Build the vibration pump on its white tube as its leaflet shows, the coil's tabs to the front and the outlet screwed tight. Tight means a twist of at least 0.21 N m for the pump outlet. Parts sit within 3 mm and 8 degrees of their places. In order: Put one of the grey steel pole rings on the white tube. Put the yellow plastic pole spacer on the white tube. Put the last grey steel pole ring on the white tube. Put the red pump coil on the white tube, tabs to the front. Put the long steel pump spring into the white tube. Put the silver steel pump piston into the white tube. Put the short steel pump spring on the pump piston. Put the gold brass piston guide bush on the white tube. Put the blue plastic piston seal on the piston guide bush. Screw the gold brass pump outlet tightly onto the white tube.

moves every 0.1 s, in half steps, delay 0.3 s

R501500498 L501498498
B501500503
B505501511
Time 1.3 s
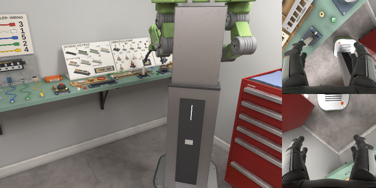C522 R622603654500600500403500525126t518426647i518574647m482574647r482426647e633568583 L526603686500600500597500475126t518574647i518426647m482426647r482574647e537566614

B509503523
B514504535
B518505545
B522506554
B525507562
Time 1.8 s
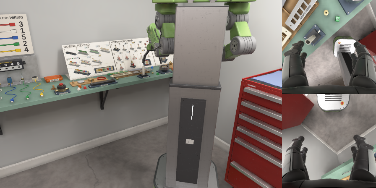C522 R617603660500600500402500519126t518426647i518574647m482574647r482426647e632568590 L519602686500600500598500481126t518574647i518426647m482426647r482574647e534566615

R498498499 B527508569
B529509574
B530510577
B531510578
B531510577
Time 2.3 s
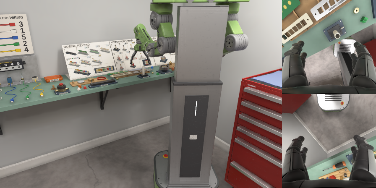C522 R592603680500600500400500495126t518426647i518574647m482574647r482426647e623568616 L491603682500600500600500505126t518574647i518426647m482426647r482574647e522566617

B530509576
B528508572
B526508566
B523507558
B520506550
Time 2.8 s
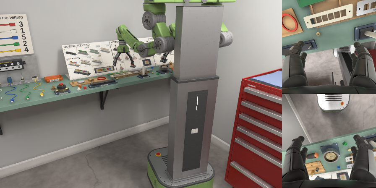C522 R559603695500600500405500469126t518426647i518574647m482574647r482426647e609568638 L462603670500600500595500531126t518574647i518426647m482426647r482574647e510566615

B516504540
B512503529
B507502518
B503500507
B503490501
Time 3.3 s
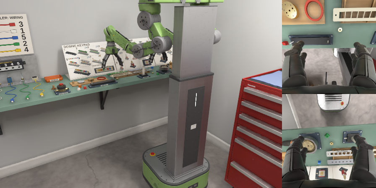C522 R534603699500600500413500452126t518426647i518574647m482574647r482426647e593568654 L443603656500600500588500548126t518574647i518426647m482426647r482574647e501566611

B506476499
B510462500
B513453500
B515448500
B515449499
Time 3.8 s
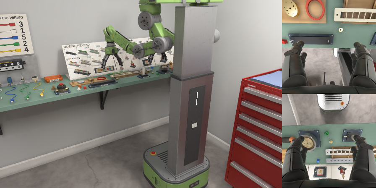C522 R536602703501600501414501450126t518426647i518574647m482574647r482426647e593568660 L445603658501600501586499550126t518574647i518426647m482426647r482574647e503566614

B513455500
L494502490 B510467500
B505482500
hold
hold
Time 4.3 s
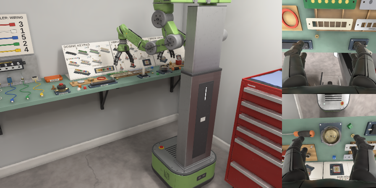C522 R556603725500600499414499450126t518426647i518574647m482574647r482426647e612568680 L466603680500600499587501550126t518574647i518426647m482426647r482574647e521566634

hold
hold
hold
hold
hold
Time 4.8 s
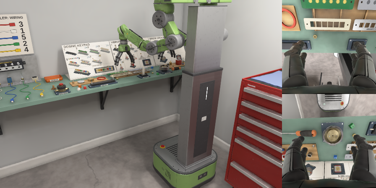C522 R557602725500600500414500450126t518426647i518574647m482574647r482426647e615568683 L466603680500600500587500550126t518574647i518426647m482426647r482574647e525566637

hold
hold
hold
R508500515500502500500t500505500i500495500m500495500r500505500 L499498497
R518500539500504500500t500511500i500489500m500489500r500511500 L498498495500498500500
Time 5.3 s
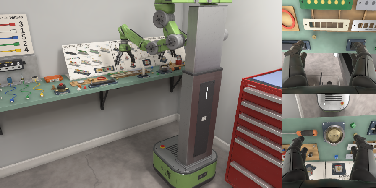C522 R557603726500600500414500450126t518426647i518574647m482574647r482426647e615568683 L467603681500600500587500550126t518574647i518426647m482426647r482574647e525566637

R531500564500506500500t500511500i500489500m500489500r500511500 L494498490500496500500
R542498586500508500500t500509499i500489499m500489499r500511499 L491500484500494500500
R553498596502508501500t500507500i500489500m500489500r500511500 L486500479500492500500
R560498600502510501500t500505500i500489500m500489500r500511500 L483500473500490500500
R565498599503510499500t500506500i500488500m500488500r500512500 L480498469499488502500
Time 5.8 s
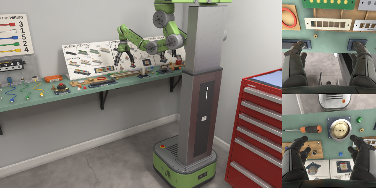C522 R562603736500600499412500453109t518437647i518562647m482562647r482438647e614567685 L466603679500600500585500552126t518574647i518426647m482426647r482574647e524566637

R571498595503510499500t500507500i500489500m500489500r500511500 L481498467499486502500
R576498591503510499500t500508500i500489500m500489500r500511500 L480498465500486500500
R581498589503510499500t500508500i500488500m500488500r500512500 L480498462500488500500
R584498584503510499500t500508500i500488500m500488500r500512500 L481498463500488500500
R589498580503510499500t500509500i500488500m500488500r500512500e515484551 L483498464499486502500
